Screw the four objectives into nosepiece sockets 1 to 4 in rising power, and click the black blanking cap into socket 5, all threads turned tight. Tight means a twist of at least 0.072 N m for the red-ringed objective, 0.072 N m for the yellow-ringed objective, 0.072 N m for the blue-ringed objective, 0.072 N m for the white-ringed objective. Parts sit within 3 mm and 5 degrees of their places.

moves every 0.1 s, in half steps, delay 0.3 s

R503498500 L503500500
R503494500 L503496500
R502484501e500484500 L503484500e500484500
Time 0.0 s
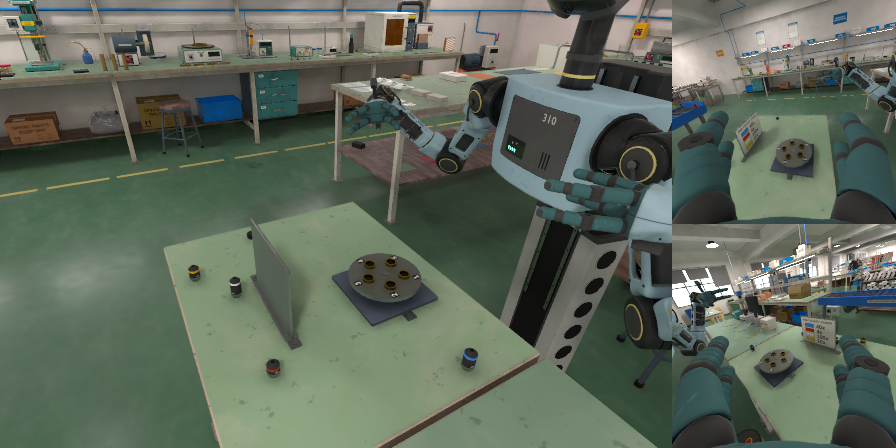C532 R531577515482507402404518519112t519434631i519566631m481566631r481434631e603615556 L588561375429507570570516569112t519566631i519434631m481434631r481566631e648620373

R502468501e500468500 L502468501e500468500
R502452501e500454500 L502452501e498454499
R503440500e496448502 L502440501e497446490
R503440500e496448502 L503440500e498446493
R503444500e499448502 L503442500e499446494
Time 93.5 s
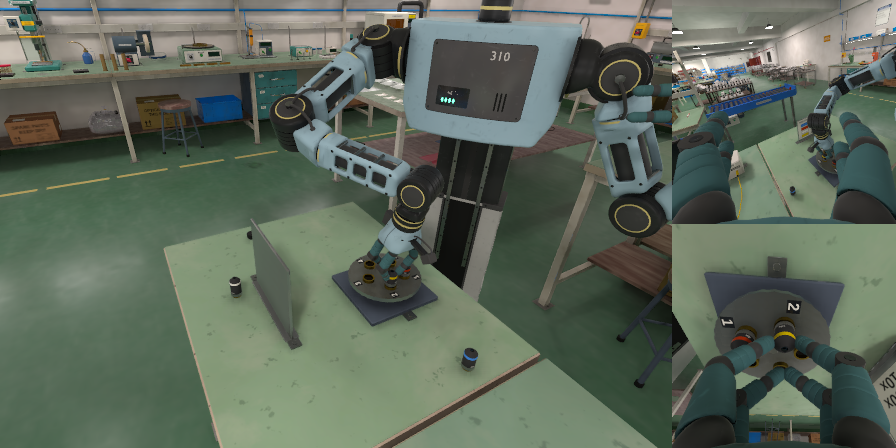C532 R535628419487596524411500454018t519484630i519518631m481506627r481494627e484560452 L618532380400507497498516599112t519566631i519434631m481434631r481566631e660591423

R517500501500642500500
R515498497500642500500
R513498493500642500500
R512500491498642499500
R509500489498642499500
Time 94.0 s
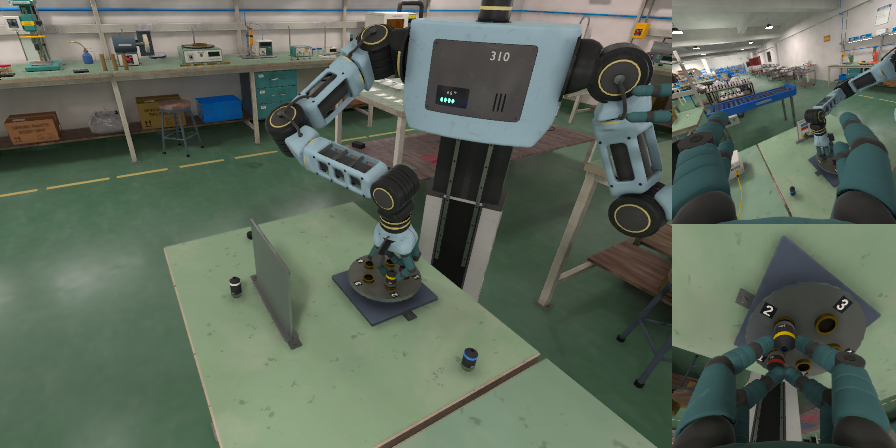C532 R539628419515596523418499558018t519483630i519518631m481507627r481494627e481567462 L617532380400507497498516599112t519566631i519434631m481434631r481566631e660591423

R507498488498642499500
R503498487500642500500
R500498487500644500500
R494498488497644500500
R493498490497644500500
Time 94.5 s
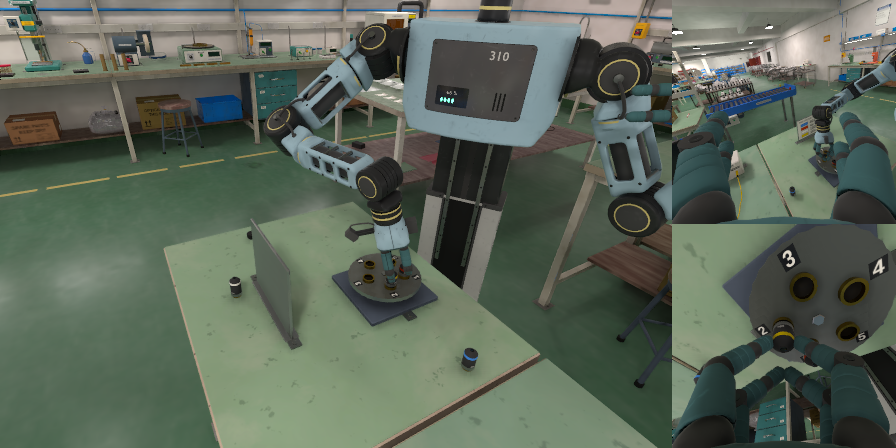C532 R541628415527596497514499599018t519482631i519517631m481507627r481494627e478572475 L617532380400507497498516599112t519566631i519434631m481434631r481566631e660591423

R489498491497642500500
R488498493498634499500
R492498497497594500500i501483493
R497498498497548500500i501483493
Ri501483493
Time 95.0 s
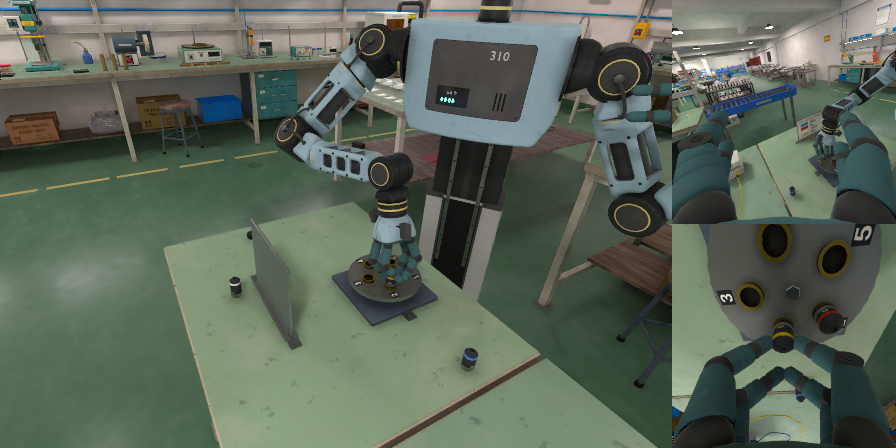C532 R538628412509597476594499533018t519482631i519517631m481507627r481494627e482579483 L618532380400507497498516599112t519566631i519434631m481434631r481566631e660591423

Ri501483493
Ri502483493
Rt500508497i501487495m500496498r500504498
Rt500503499i500496498m500499499r500501499
R503496500497492500500t500499500i500501500m500501500r500499500
R504496501497468500500t500497500i500503500m500503500r500497500
R509494502500440500500t500496500i500504500m500504500r500496500
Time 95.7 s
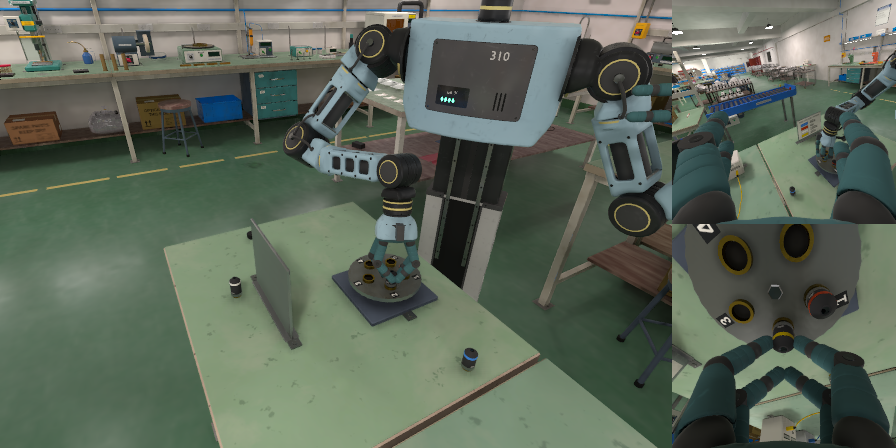C532 R537628412501596474600500502018t519482631i519517631m481507627r481494627e487583484 L617532380400507497498516599112t519566631i519434631m481434631r481566631e660591422

R512494504500408500500
R512492507500384500500
R511494511498368499500t500501500m500507502r500492502
R510494513498364499500t500501500m500509503r500490503
R508496516500362500500m500509503r500490503
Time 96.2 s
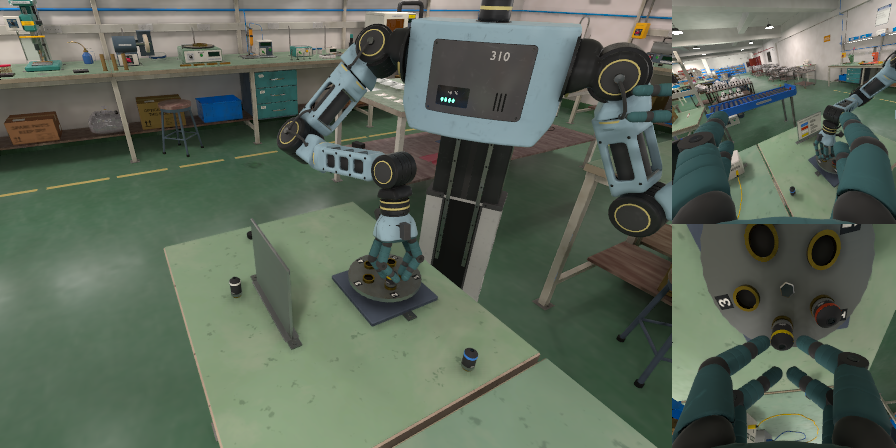C532 R539628412511596476591500540027t519478631i519521631m481511627r481490627e484580483 L618532380400507497498516599112t519566631i519434631m481434631r481566631e660591423

R505496516500362500500
R502498517500362500500t500499500m500504501r500496501
R501498518501362498500
R497498518501362498500
R492498517500362500500
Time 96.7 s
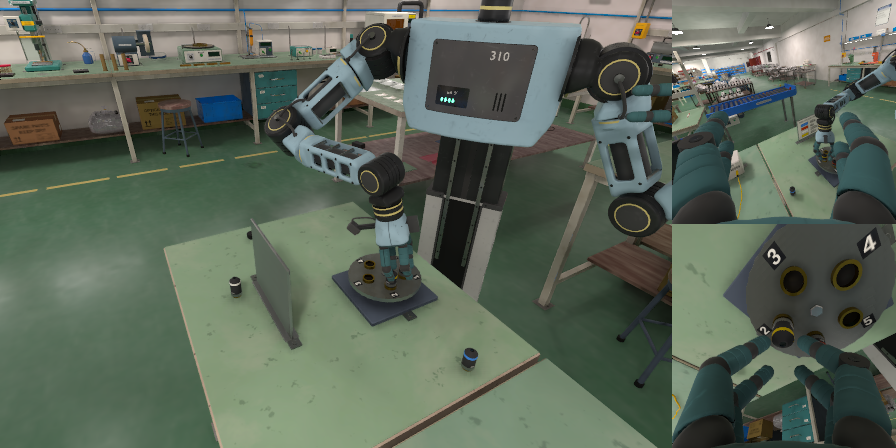C532 R541627415526596497511500599027t519479631i519522631m481520630r481480630e478572477 L617532380400507497498516599112t519566631i519434631m481434631r481566631e660591423

R488500516500362500500
R486500512500362500500
R485498509500362500500
R484498505500362500500
R483498502500364500500
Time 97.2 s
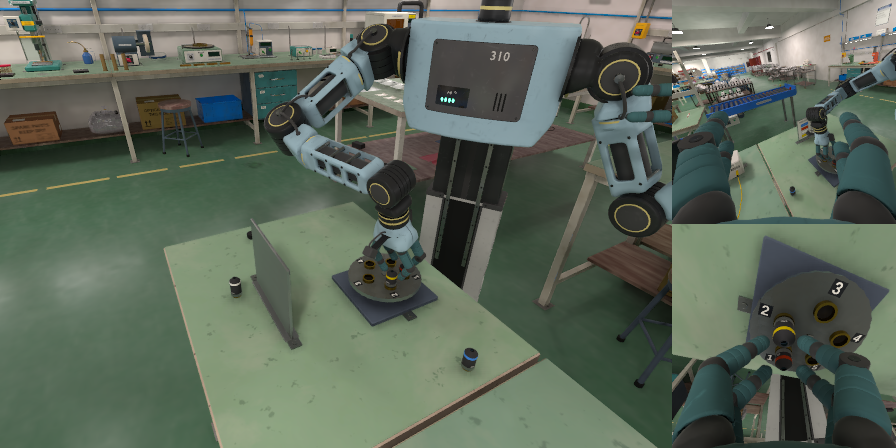C532 R540627419515596522419499558028t519478631i519522631m481522631r481479631e480567465 L618532380400507497498516599112t519566631i519434631m481434631r481566631e660591423

R483498499500364500500
R484498495500364500500
R486500492500362500500
R489500491500362500500
R491500488500362500500
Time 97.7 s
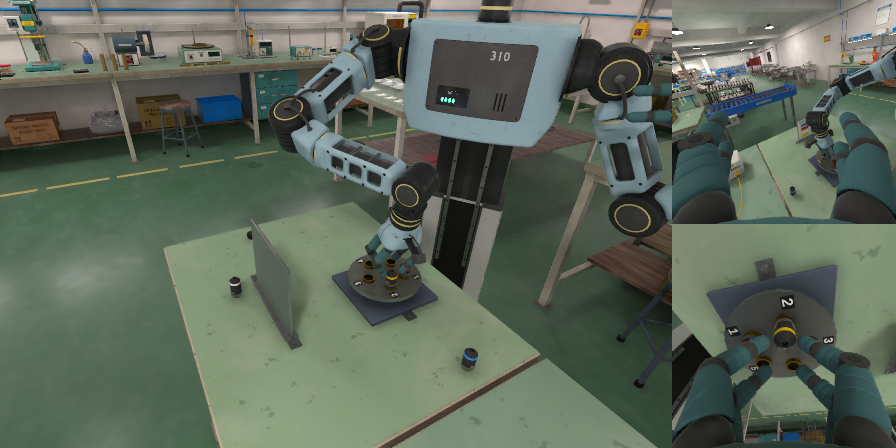C532 R536627420488596524409499458028t519478631i519522631m481522631r481478631e483562454 L618532380400507497498516599112t519566631i519434631m481434631r481566631e660591423

R494500488500364500500
R498504486500364500500
R503506487500364500500e484466501
R504506488500370500500e481466505
R503502492502410501500e485478506
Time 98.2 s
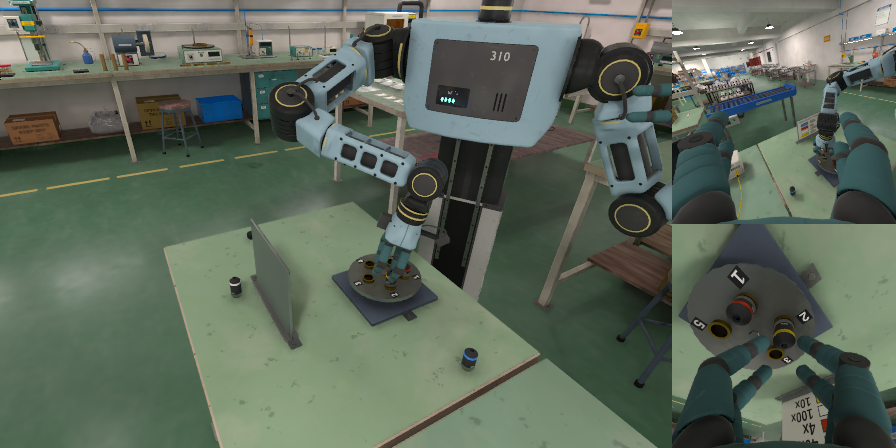C532 R533627416473596501492499400028t519478631i519522631m481522631r481478631e483554449 L618532380400507497498516599112t519566631i519434631m481434631r481566631e660591423

R501500498500454500500e493486502
hold
hold
hold
hold
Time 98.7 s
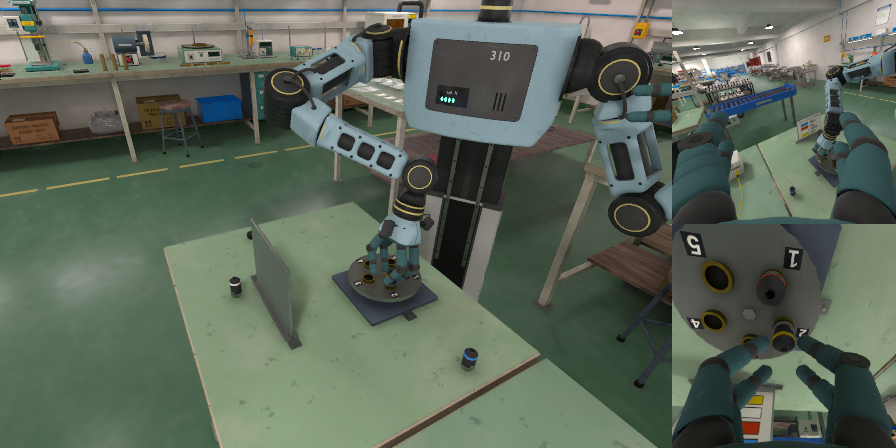C532 R534628413478596483560500420028t519478631i519522631m481522631r481478631e480548449 L618532380400507497498516599112t519566631i519434631m481434631r481566631e660591423

hold
R499498502
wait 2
R498498503500506500500t500504500i500495500m500496500r500504500
R496498505500520500500
R495500509500560500500t500504500i500495500r500504500
R496500515500600500500t500504500i500499500m500496500r500504500
R497500518500628500500t500499500r500504500
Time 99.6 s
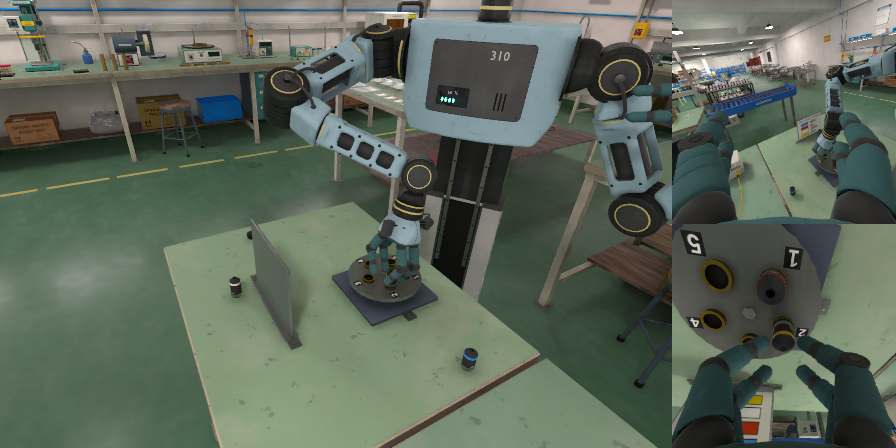C532 R534628413478596483559499419027t519478631i519521631m481521631r481479631e480547450 L618532380400507497498516599112t519566631i519434631m481434631r481566631e660591423

R498500519500638500500m500496500
R503500520500640500500t500505498i500490497m500494498r500506498
R505500519500642500500t500511497i500482494m500487495r500513495
R509500517500642500500t500515495i500476490m500483492r500518491
R511500516500640500500e501540528
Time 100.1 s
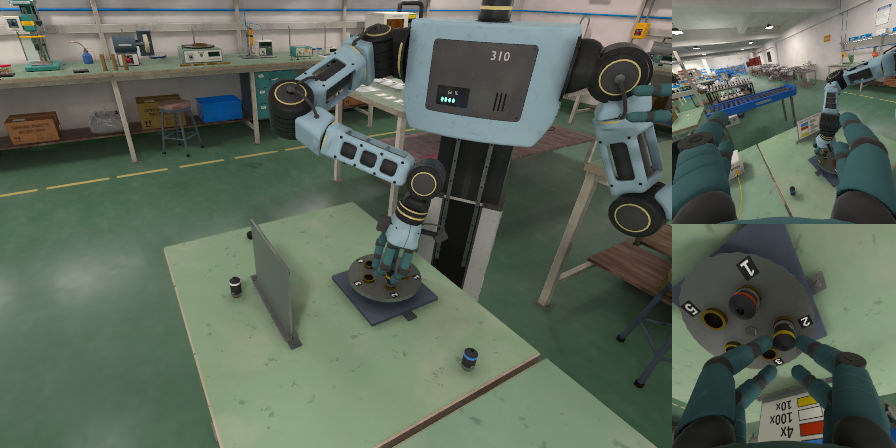C532 R533628416473596502491500400023t519481631i519519631m481516630r481485631e483553449 L618532380400507497498516599112t519566631i519434631m481434631r481566631e660591423

R513500513500640500500t500513495i500476489m500490495
R515500509500640500500r500510495
R516500505500640500500
R516500502500640500500
R516500499500640500500
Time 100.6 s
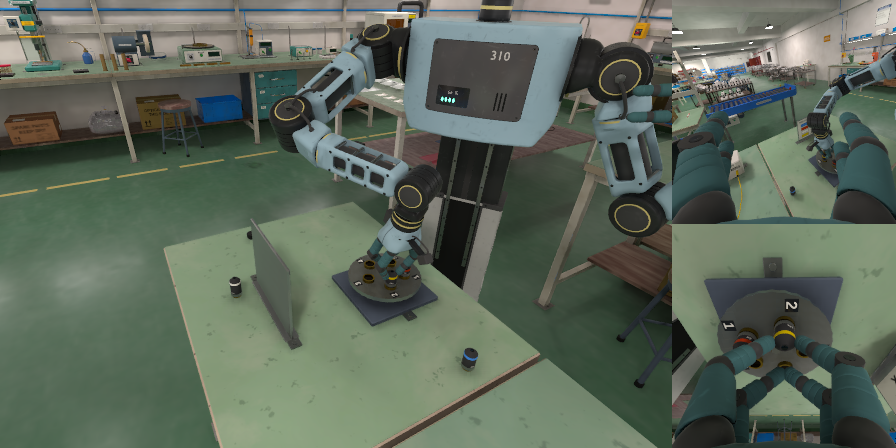C532 R536628419490596525408500462018t519484630i519518631m481506627r481495627e483562454 L618532380400507497498516599112t519566631i519434631m481434631r481566631e660591423

R515500497500642500500
R513500493500642500500
R510500490500640500500
R509500489500640500500
R504500488500640500500
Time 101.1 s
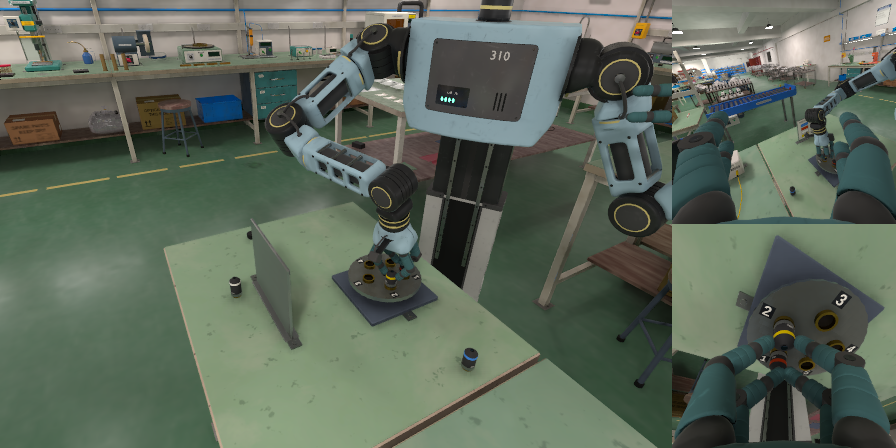C532 R540628419517596521423500564018t519484630i519517631m481506627r481495627e480568465 L618532380400507497498516599112t519566631i519434631m481434631r481566631e660591423

R500498487498640499500
R497498488498640499500
R494498488498642499500
R493500490499640502500
R490500493499626502500
